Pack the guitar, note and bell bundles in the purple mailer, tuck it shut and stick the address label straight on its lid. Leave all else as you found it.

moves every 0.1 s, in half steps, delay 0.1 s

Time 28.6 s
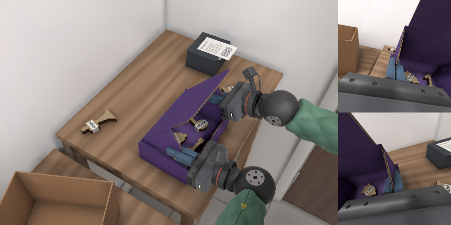C550 R525668407423535553557501582002e675651311 L501666360417513554554499584002e490659219

R500496497500502500516
hold
hold
R499498498500500500500
R508496491
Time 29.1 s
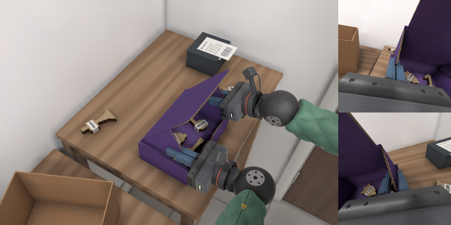C550 R525667407423535553557501582018e674651310 L501667360416513553554499584002e490659219

R530490476497500500500
R556480464492500499500
R578466454483498498500
R588452456468496498500
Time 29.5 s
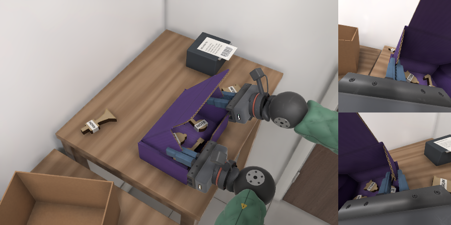C550 R531666403423537552557504582018e681648308 L501667360416513553554499584002e490659219

R581440467446494496500
R558426480432496495534
R530410486423500492500
R501396489421506494500 L498498497
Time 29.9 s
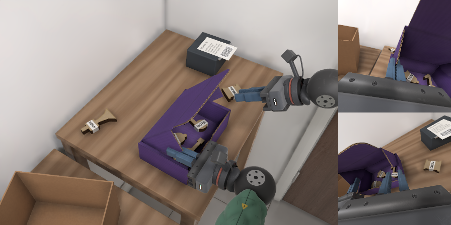C550 R548655396423553534555530578024e702631321 L501666360416513553553499584002e490659219

R476392489425510493500
R457390488430516492500
R445398485433522489500
R431410480432532488500
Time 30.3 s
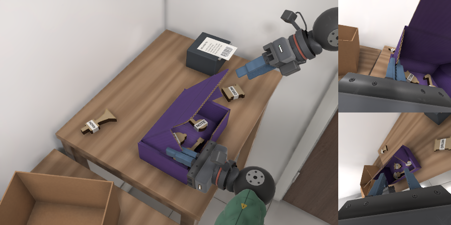C550 R545634394427568507562562547052e697626343 L501667360416513553554499584002e489659218

R415436473431544483500
R405470463433554479500
R397498456436562477500
R411522455449560477500
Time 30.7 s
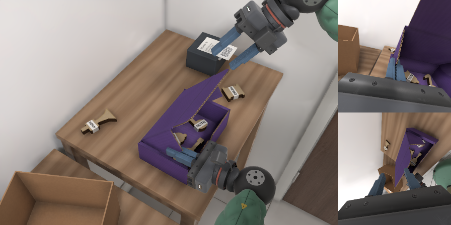C550 R528621389435575492576565493052e670636356 L501667360416513553553499585002e490659218

R442532462465546482500
R473530473480528490500
R492514486492512496500
hold
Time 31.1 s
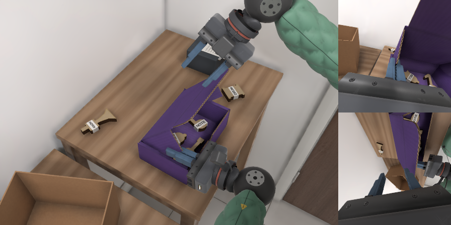C550 R514627382442581490574547452052e650645352 L501667360416513553554499584002e490659218

R502496499500500500500
hold
R503502495
R514512486
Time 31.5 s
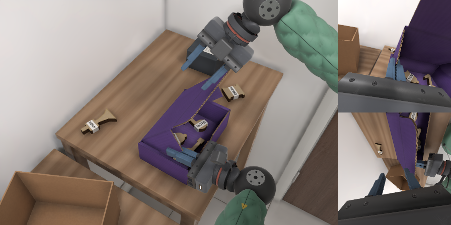C550 R514628382442581490573546450052e649646352 L501666360416513553553499585002e490659218

R527522479
R530532479500498500500
R525538483
R516546488499498498500
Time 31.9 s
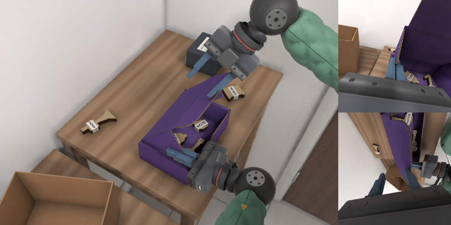C550 R519632379442581490573547451052e655646347 L501667360416512553554499584002e490659218

R505550493497498492500
R496550501492498483500
R489548506487500477500
R482546509486500476500
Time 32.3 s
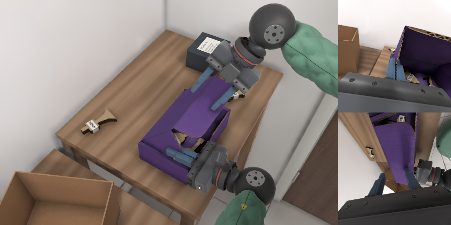C550 R520641377446583486576541450052e658646345 L501667360416512553554499584002e490659219

R479542512485500478500
R476536511489500483500 L502496496502502499500
R477528510494500489500
R487516506
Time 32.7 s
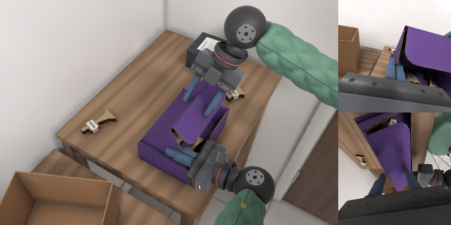C550 R517650380459589477581524447052e649646350 L500667360416512553553500585002e490659219

hold
hold
R499500498500500500485
hold
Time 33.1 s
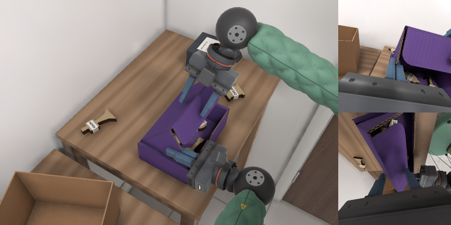C550 R515652381461589476582521447052e647646351 L500667360416512553554500584002e490659218

hold
hold
hold
hold
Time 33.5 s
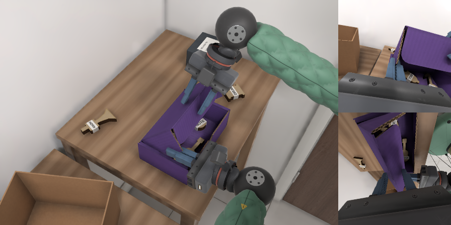C550 R515652381461589476582521446039e646646351 L501667360416513553554499584002e490659218

hold
hold
L499498498503500500516
hold
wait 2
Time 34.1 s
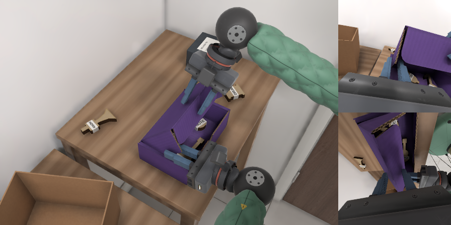C550 R515652381461589476582521446039e646646351 L500667360416512553554499584018e490659218

L509496493499500498500
L528498478495502497500
L547496463487508493500
L552492454466516483500e504502466
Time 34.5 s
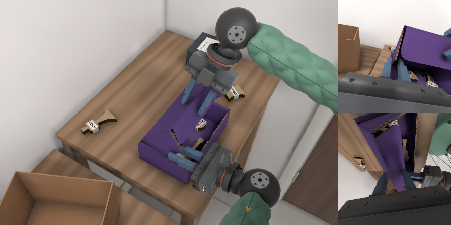C550 R515652381461589476582521446039e646646351 L504667358417515554555500584018e491659217

L544488453450524476500e488498466
L524484463445532472500e467492475
R501504494504500505500 L507484474449538471500e449486484
R508516491511500517500 L495482481452546472500e428476493
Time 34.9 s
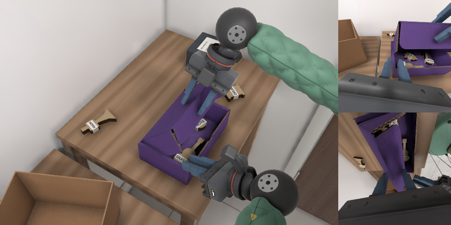C550 R515652381461589476582522447038e646647351 L512665350433547558571516569018e489659210

R517528486518500526500 L489482483455552475500e409466495
R522534485522500534500 L483484485461560480500e391454497
R520536484523498535500 L470486491470566488500e371438495
R517540486524498537500 L446490499480576503500e346414489
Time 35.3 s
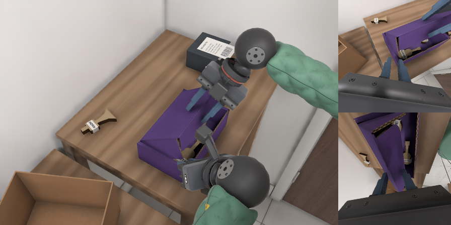C550 R518658379444582488575544451039e658648341 L509662347467573559594518530018e472653208

R511538489522500534500 L434496514487578510482e344398493
R511538491520500532500 L438500531491576502500e356394511
R508530494517500525500 L453496540491564489500
R506518498508502514500 L471494538492546483500
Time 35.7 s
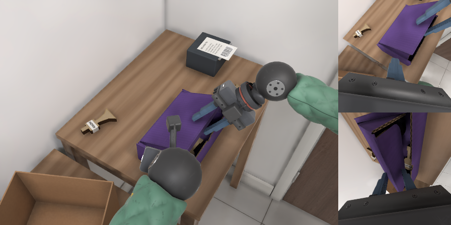C550 R521666377426567498562568460039e672649325 L498661351498579562595521476000e442634207

L487492526493528485500
L497496512495512491500
hold
R502498496
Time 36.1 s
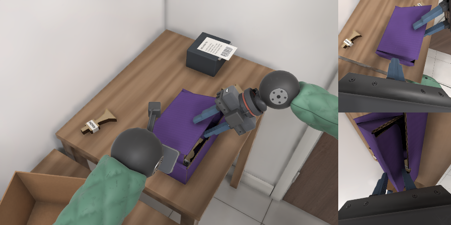C550 R521667377424565500559571461039e675649320 L495661355515581557591512459000e431624212

L499496498
hold
hold
L497498500
hold
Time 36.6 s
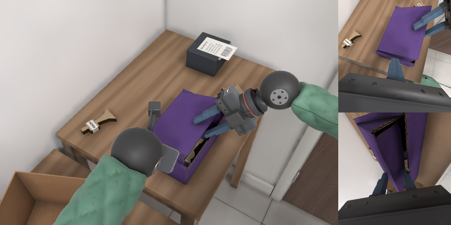C550 R521667377424565501559571461039e675649320 L495660356515581557591512459000e431624212

hold
hold
R502496499495500491500
R502496499488500479514
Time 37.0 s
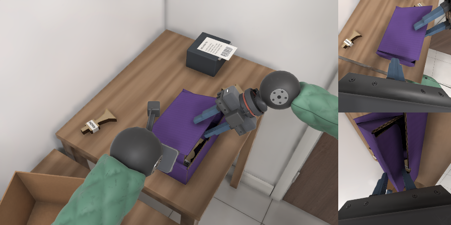C550 R521667377424565501559571461039e675649320 L495661356515581557591512460000e431624212

R502494496479498463500
R503494495471498454522
R508494494470500452500
R513496490476500460506
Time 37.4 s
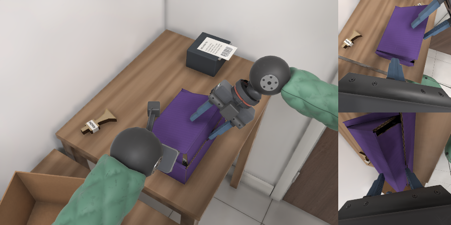C550 R522667377440579490573550453061e667649331 L495661356515581557591512460000e431624212

R511496491486500476500
R508498494
R508510494498498497500
R511522491498498497500
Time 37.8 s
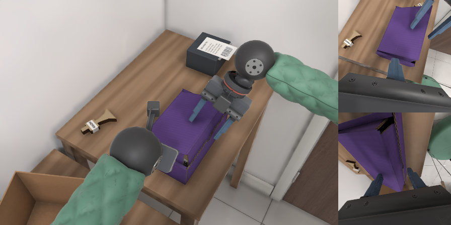C550 R523666376455587481580530448067e661648339 L495661356515581557591512460000e431624212

R507530492
R505532493
R502528496
R502522499
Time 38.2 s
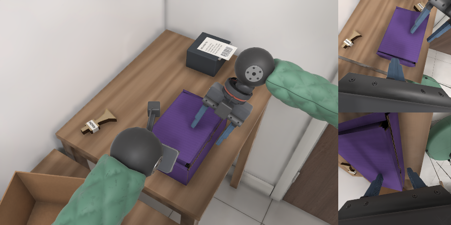C550 R525672375457588479581528449067e663648337 L495660356515581557591512460000e431624212

R500512497
R501500502
R507478512500504500500
R518456529501508502500
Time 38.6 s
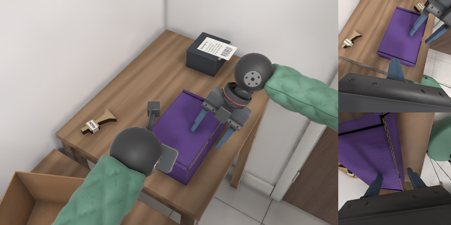C550 R525675375457588479581528449067e663648336 L495660356515581557591512460000e431624212

R535450561507514505500
R549460588509518508484
R556474603509520511500
R557482611510520513500
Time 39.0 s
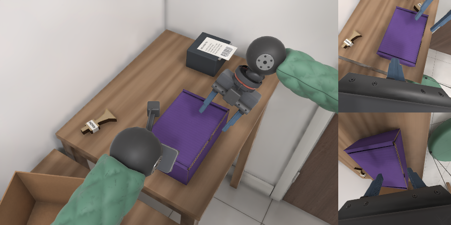C550 R531667386452587486575532443067e668646338 L495661356515581557591512460000e431624212

R554490613514518514500
R548492612518514516500
R544492618525512519500
R544492618529510521500
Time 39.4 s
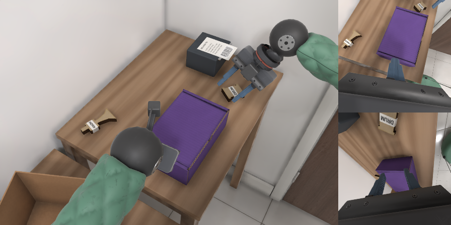C550 R543665410443582500564545438051e676642338 L495660356515581557591512460000e431624212

R544490618536506520500
R544488618543504519500
R543490616549502517500e512494499
R541492613554502516500e507496499
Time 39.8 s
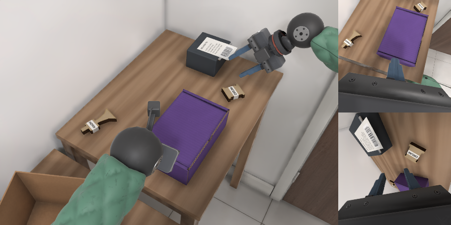C550 R552663435432570521553567448051e680640337 L495660356515581557591512460000e431624212

R526498591546502513500e495500504
R511504563531504506500
R502504532518502504500
R499500508
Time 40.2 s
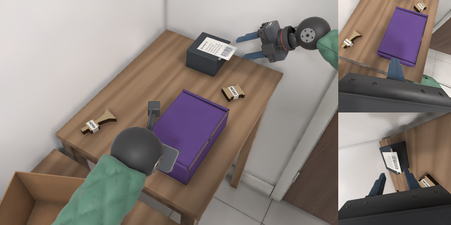C550 R558664455427555542546584471051e681640337 L495660356515581557591512460000e431623212

hold
hold
R499496496
hold
R498496497
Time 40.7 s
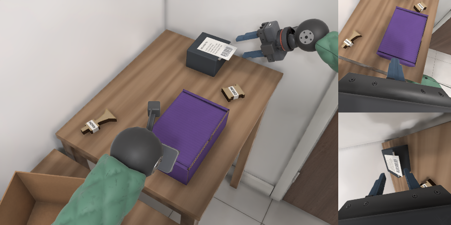C550 R558664456427553543546585474051e681640337 L495660356515581557591512460000e431623212

R496496495
hold
hold
hold
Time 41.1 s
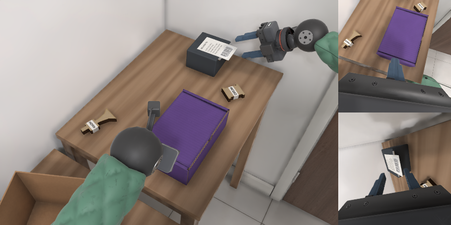C550 R558664456427553543546585474051e681640336 L495661356515581557591512460000e431623212

R485506507
R471518518
R463522521
R467520516
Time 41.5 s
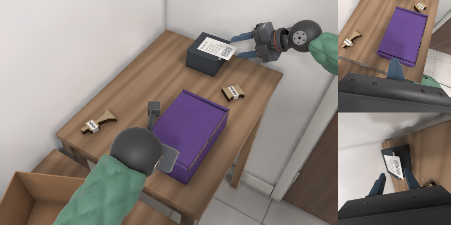C550 R554667459427553543546585474051e678641338 L495660356515581557591512460000e431623212

R479512509
R489504506500502500460
R497500500500500500460
R499496496500500500460
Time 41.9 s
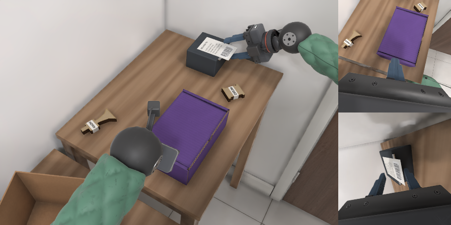C550 R550670461427553544546585473049e672643340 L495661356515581557591512460000e431623212

R500494497500500500461
hold
hold
hold
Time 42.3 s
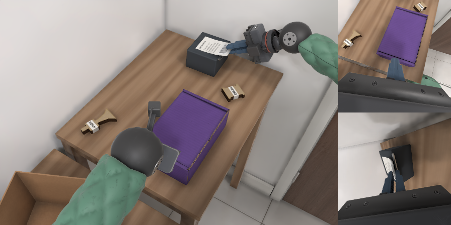C550 R550670461427553543546585473000e672643341 L495661356515581557591512460000e431623212

hold
R500496497
R500486497
R497470500
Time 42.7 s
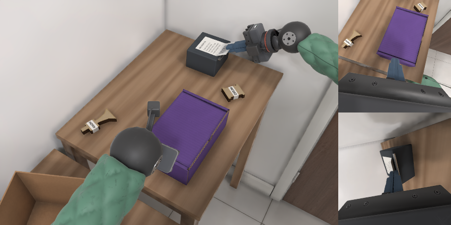C550 R550669461427553543545585473000e672643341 L495661356515581557591512460000e431623212

R497446500
R495434497
R492432483
R486440463499500498500
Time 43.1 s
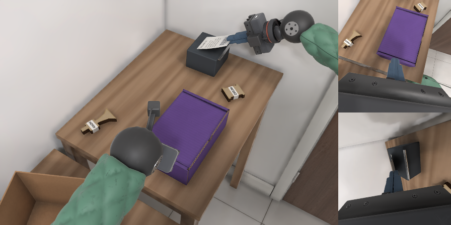C550 R549659461427553543546585473000e672642343 L495661356515581557591512460000e431623212

R471462428498500497500
R458478401498500497500
R452490385498500497500
R451490380498500497500
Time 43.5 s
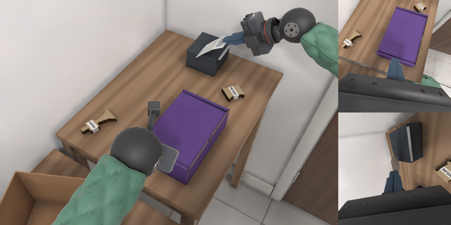C550 R542653446428555542547583471000e671644337 L495661356515581557591512460000e431623211

R454490381498500497500
R457492381498500497500
R458492383498502497500e468530436
R458492383
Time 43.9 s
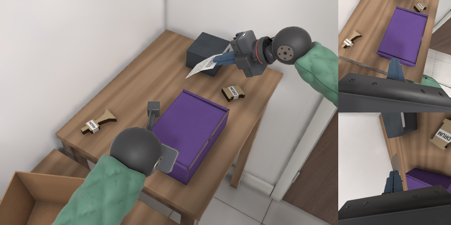C550 R533651421430558542549582470000e666652323 L495660356515581557591512460000e431623212

R458490383
R457490381
R456490382500502500500
R459492390503502500500e460520420
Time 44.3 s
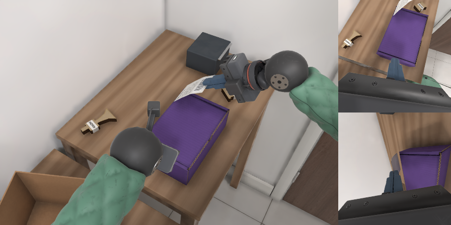C550 R524650397431558542550581469000e660657306 L495660356515581557591512460000e431624212

R467500409e470512432
R479506438501500502500e480506452
R491506469e487504477
Re492502496
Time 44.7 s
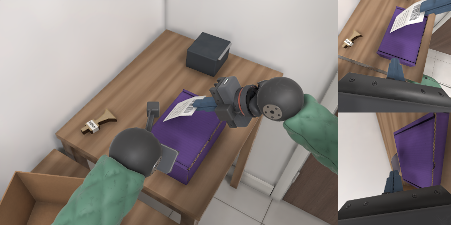C550 R517650380431558544549582469000e654660290 L495660355515580557591512460000e431623212

R503498500
hold
hold
hold
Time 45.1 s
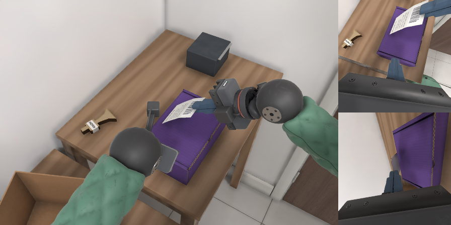C550 R517650380431558544549582469000e653660289 L495661356515581557591512460000e431623212

R504498499
R506500501
hold
hold
hold
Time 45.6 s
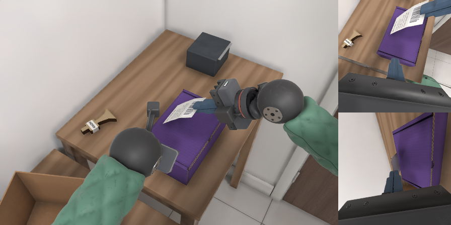C550 R517651380431558544549582469000e654660289 L495660356515581557591512460000e431623212

R505512496
R506528495 L504498505
R509538495 L514500527
R508538497 L525504554
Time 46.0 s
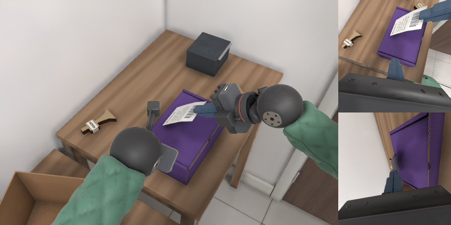C550 R518655380431558544549582469000e655660287 L495661356515581557591512460000e431624212

R512538496e512496493 L535508577
R513536494e517496492 L540512586
R514538492e515496490 L543516591
R509534493e509498493 L540520586
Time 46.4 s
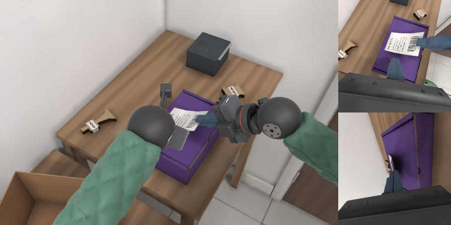C550 R520663379431558544549582469000e659659285 L502663373515581557591512459000e436628227

R508526494e505498496 L532528566
R505518496 L526534546
R502508496 L515530522
L507520505
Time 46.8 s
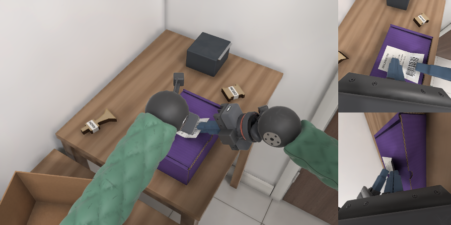C550 R521669378431558543549582469000e661658282 L509670386515581557591512459000e444631241

L496510498
L490508500
L477506510
L465506517
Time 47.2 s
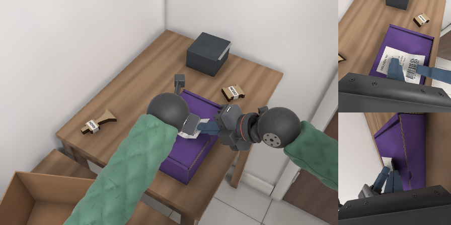C550 R521669378431557544549582469000e661658282 L509671387516580557591511459000e446632242

R503496498500500500500 L456506522
R503494495500500500513 L459504519
L467504516
R508494491
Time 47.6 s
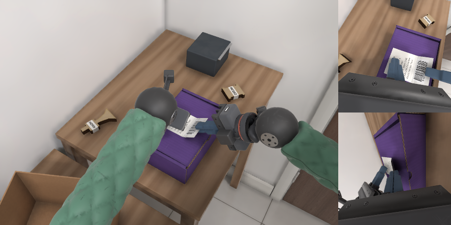C550 R520669379431557544548582470006e660658282 L502671391516581557591511459000e444630243

hold
R503496498
R513492494
R531488491
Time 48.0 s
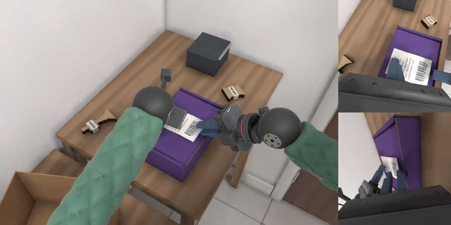C550 R522669378431557544549582469013e661658282 L501671391515580558591512459000e444629244

R552476495
R569466507500500500540e565476518 L500502497
R581450528500500500540e576470542 L502492496
R584444546500500500540e576468557 L507480492
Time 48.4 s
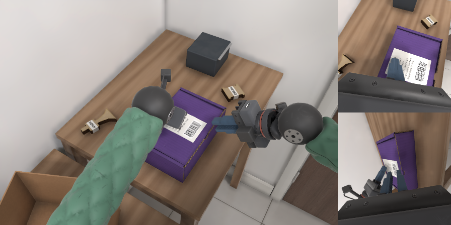C550 R533663378431557544549582469019e670654281 L501671391515580558591512459000e444629244

R572444553500500500540e563470560 L531474478
R562448550e553470560 L559476461
R544458539 L577490449
R529470528 L574502449
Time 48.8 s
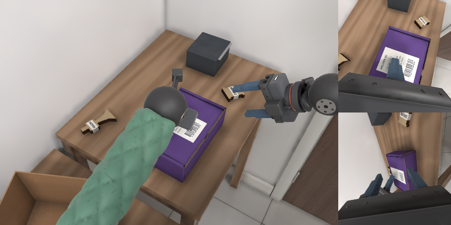C550 R548653389431558544549582469070e686647292 L509667386515581557591512460000e444631242

R514482514 L551518462
R505492503 L524522481
L506520495
L502512499
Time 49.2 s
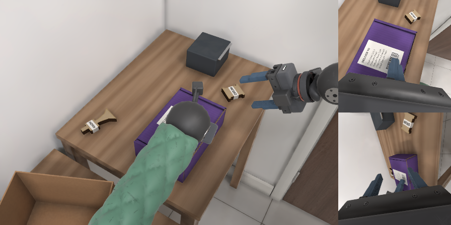C550 R551650392431558544549582469070e689645297 L518671380515581557591512460000e449635239

hold
L500500497500500500540
L500474497500500500540e489490511
L497444492500500500540
